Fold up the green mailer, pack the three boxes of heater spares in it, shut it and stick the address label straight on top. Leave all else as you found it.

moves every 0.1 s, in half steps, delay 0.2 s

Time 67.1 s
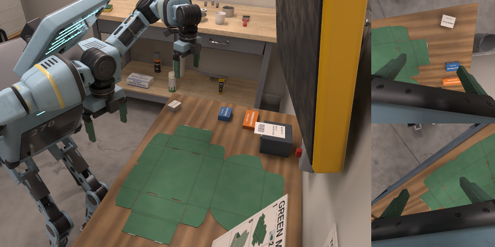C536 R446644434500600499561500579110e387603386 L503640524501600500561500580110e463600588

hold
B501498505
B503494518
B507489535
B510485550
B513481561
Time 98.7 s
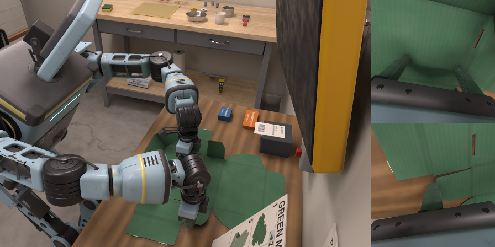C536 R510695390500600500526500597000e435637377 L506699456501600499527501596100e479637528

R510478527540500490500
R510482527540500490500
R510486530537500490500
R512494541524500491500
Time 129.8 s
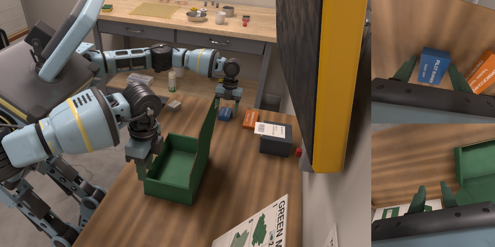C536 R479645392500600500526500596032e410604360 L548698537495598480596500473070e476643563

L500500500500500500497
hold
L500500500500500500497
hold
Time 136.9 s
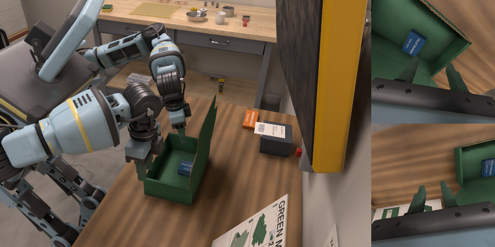C536 R479645392500600500526500596032e410604360 L502670466522598503485500599059e474612539

L488498620500466500500e475502598
L486502619500466500500e469508599
L485506618502466501500e464514595
L482510616502466501500e464530593
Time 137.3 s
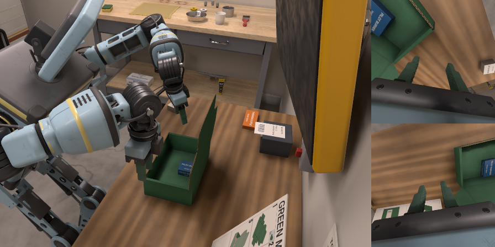C536 R479645392500600500526500596032e410604360 L499669491520598508460501592059e469611561

L479510616500466500500e460546595
L479512616500466500500e452546591
L480512617502466501500e444540586
L480512615502466501500e438536576
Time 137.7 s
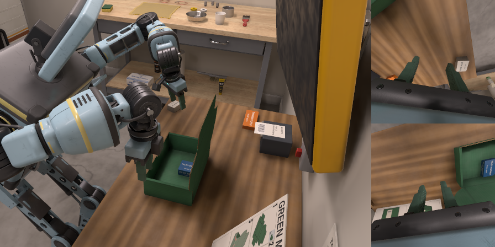C536 R479645392500600500526500596032e410604360 L495671517517598512438501579059e461618582

L481510603500470500500
L484510583500476500500
L491504548502486501500
hold
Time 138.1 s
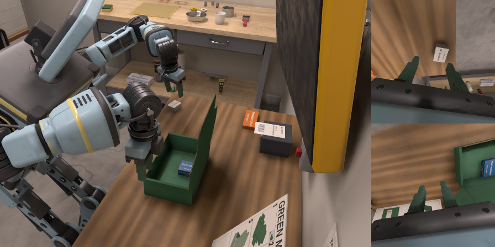C536 R479645392500600500526500596032e410605360 L491674541513598516421501562059e448627600

hold
hold
L503540500500502500500
L504578498500504500500
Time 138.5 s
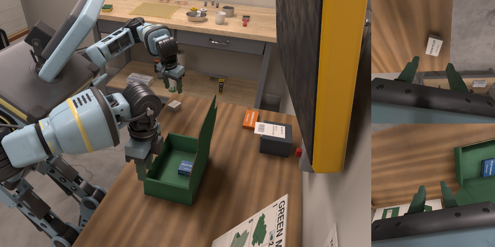C536 R479645392500600500526500596032e410604360 L490674547512598517418500557059e444629603

L504592498
L504586498
L501568498
L498546499
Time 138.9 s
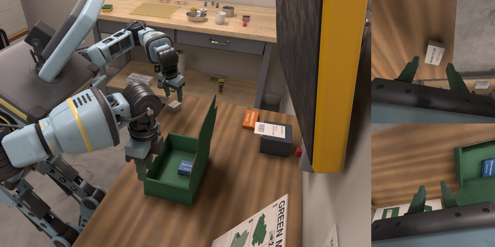C536 R479645392500600500526500596032e410604360 L490687547512598517418500558059e445633603

L500522500
L500508500
hold
L500500500500502500497
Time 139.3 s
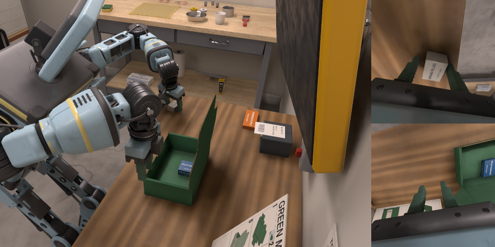C536 R479645392500600500526500596032e410604360 L490698547512598517418500558059e446636603

L500498500500502500496
hold
hold
hold
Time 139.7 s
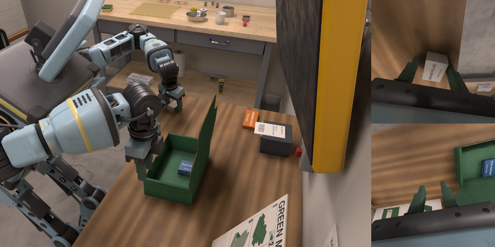C536 R479645392500600500526500596032e410604360 L491698547512598517419500558059e446636603

hold
L500500500500500500497
hold
L500500500500500500497
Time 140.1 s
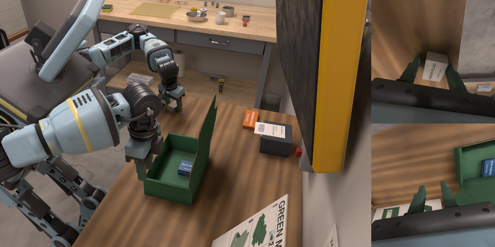C536 R479645392500600500526500596032e410604360 L490698547512598517419500558055e446636603

hold
L500500500500500500497
hold
L500500500500500500497
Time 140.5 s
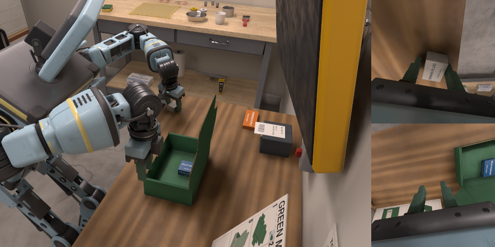C536 R479645392500600500526500596032e410604360 L490698547512598517419500558049e446636603

hold
L500500500500500500497
hold
L500500500500500500497
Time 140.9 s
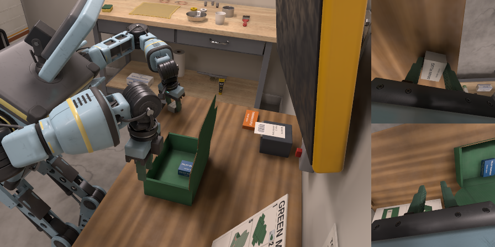C536 R479645392500600500526500596032e410604360 L490698547512598517419500558043e446636603

hold
hold
hold
L500474500
L501444498
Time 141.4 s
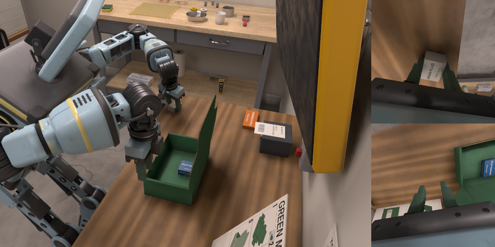C536 R479645392500600500526500596032e410604360 L490698547512598517419500558039e446636603

L500416493e501474496
L500402480500502500500e511464486
L501414448500520500500e528456469
L501438414500538500500e544452451
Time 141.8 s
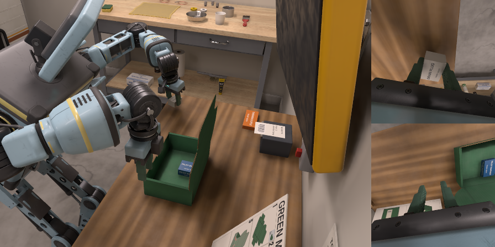C536 R479645392500600500526500596032e410604360 L491687546512598517419500558039e445634603

L501462394500548500500e553452435
L502478387502550501500
L504484384500550500500
L507488383500548500500
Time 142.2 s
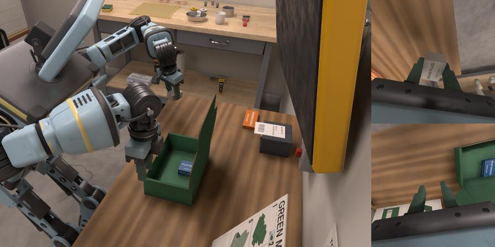C536 R479645392500600500526500596032e410605360 L491673530516598514435500576039e454624593

L513492385500548500500e546474415
L520496383499548502500e542478409
L523498385499548502500e538490411
L523502385498548499500e534496411
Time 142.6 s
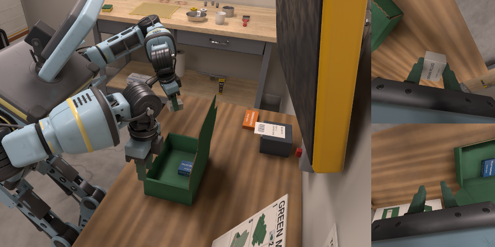C536 R479645392500600500526500596032e410604360 L492670505520598508467499594039e465617575

L517506386498550499500e528500411
L511510388500550500500
L499516407500542500500
L490518430498532499500
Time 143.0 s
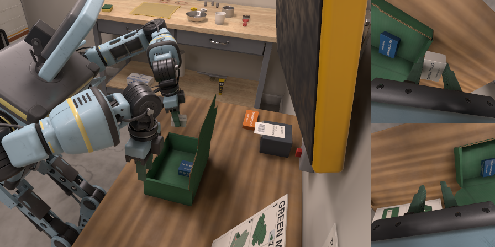C536 R479645392500600500526500596032e410604360 L497670480521598500502500600039e473616555

L491512461498518499500
hold
L500500500
hold
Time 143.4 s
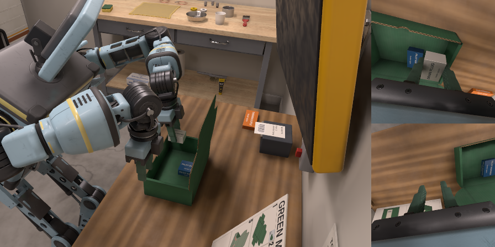C536 R479645392500600500526500596032e410604360 L496673464521598495527499596039e476618543

L500506500
L502542501
L502582501e510534500
L502596501e511542498
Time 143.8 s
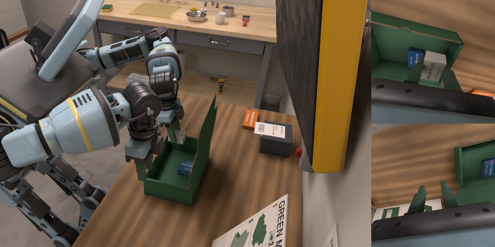C536 R479645392500600500526500596032e410604360 L496674464521598495527500596039e476618543

L500586500e509536494
L498564499
L498540499500500500510
L499520502
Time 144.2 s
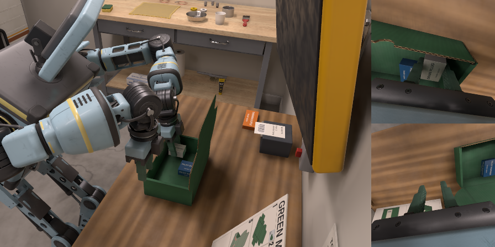C536 R479645392500600500526500596032e410604360 L496692464520598495526499596039e478626542

hold
L500500500
hold
hold
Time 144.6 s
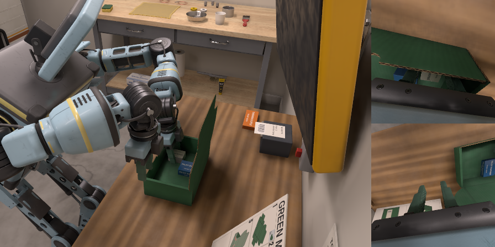C536 R479645392500600500526500596032e410604360 L496697464521598495526499596049e478629542

L502458501500500503500
L502416504501500506500
L504390511501500508500e487450510
L509392522504500511511e485450514
L525414551504500511500e485466536
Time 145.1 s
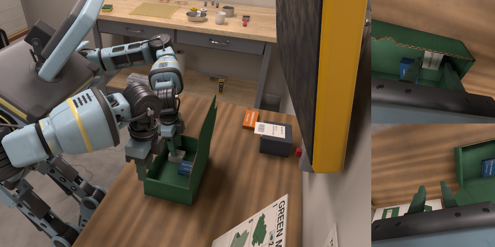C536 R479645392500600500526500596032e410604360 L496686465518598495526500596049e478626543

L540450584504500511500e487490565
L549476606502500511500e487504575
L552488611503500510500
L552494611503500510500
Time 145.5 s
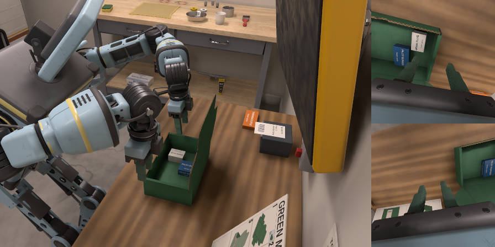C536 R479645392500600500526500596032e410604360 L502670478510599497527500596060e475619550

L550494607504498511500
L546496596504498508500e485506544
L538494580504500505500
L523496547502500504500
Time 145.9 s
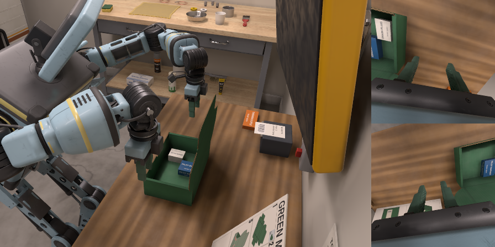C536 R479645392500600500526500596032e410604360 L513668502502600499526500596060e472622565

L506500515
hold
hold
hold
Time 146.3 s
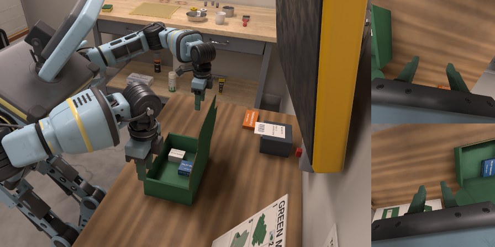C536 R479645392500600500526500596032e410604360 L517668510500600500526500596060e470622570

R497500500 L498500499 B501501500
R494500498 L495500496 B502502500
R491500496 L491500496 B504503500
R486500495 L486500495 B506504501
R483500493 L483500493 B507505501
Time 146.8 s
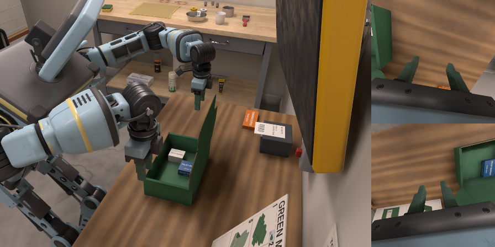C536 R478645392500600500526500596032e410604360 L517668510500600500526500596060e470622570

R479500492502502501500 L482502491 B509506501
R474500491 L477500491 B510507501
R474500491 L476500489500502500500 B511507501
R473500490 L473500490 B511508501
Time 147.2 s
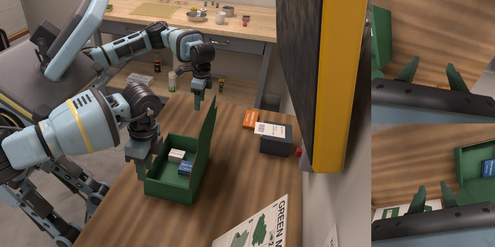C536 R478645392500600500527500596032e411605359 L517668510500600500526500597060e473622572

R470498487 L471500489 B512509501
R467498488 L470500487 B513509501
R468500489 L471500489 B513509501
R470502487 L470500487 B513509501
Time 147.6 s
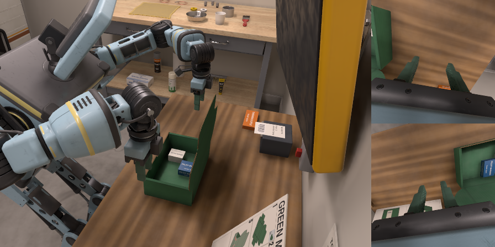C536 R478645392500600501527499596032e412605357 L516668510501600500527500596060e478622575

R470500487 L470500487 B513509501
R468498489 L471500489e497492500 B513509501
R471500489500502500500 L474500488e496490502 B512509501
R473500490 L476500489 B511508501
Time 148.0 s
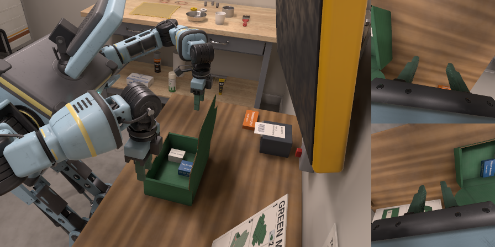C536 R478645392500600501526499596032e413607355 L516668510500600500526500596060e484622578

R474500491e477498491 L476500492500502500500 B510507501
R477500491 L479500492 B509506501
R480500493 L482500491 B508505501
R486500495 L488500493 B506504501
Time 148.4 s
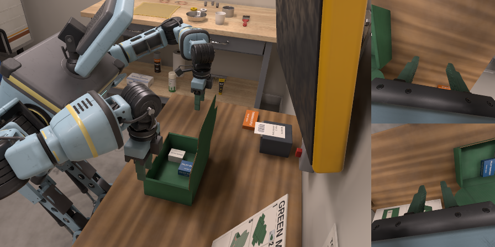C536 R478645392500600500527499596032e413607354 L517668510501600500526500596060e489620581

R488500496 L489500494 B504504500
B503502500
R496498499 L496498499
hold
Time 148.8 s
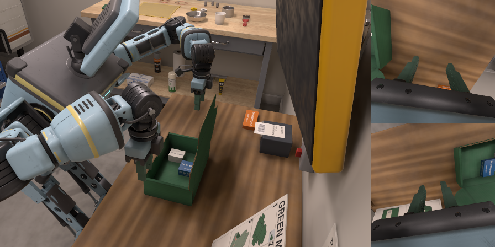C536 R478645392500600501527499596032e414608354 L517668510501600500527500596060e492620582

hold
hold
hold
hold
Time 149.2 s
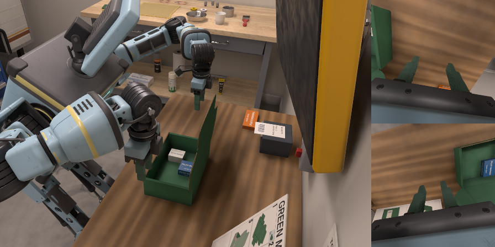C536 R478645392500600501527499596032e414608353 L517668510501600500527500596060e492620582

hold
hold
L542502514492532497515
L585504526483562493500
L604506535480574490500e501546523
